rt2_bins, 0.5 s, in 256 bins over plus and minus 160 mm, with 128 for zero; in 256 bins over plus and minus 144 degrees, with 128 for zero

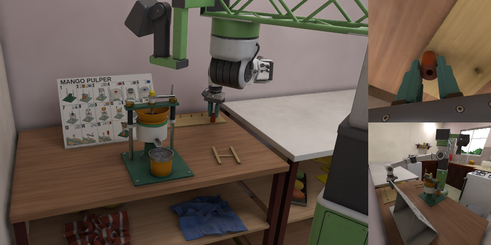R 683 -493 48, 0 0 -100, 99 15 0, 25. Base. Camera -175 910 703, 55 -74 -40, -79 -61 4

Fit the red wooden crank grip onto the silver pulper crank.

0 127 133 164 128 128 128 255 128 128 128
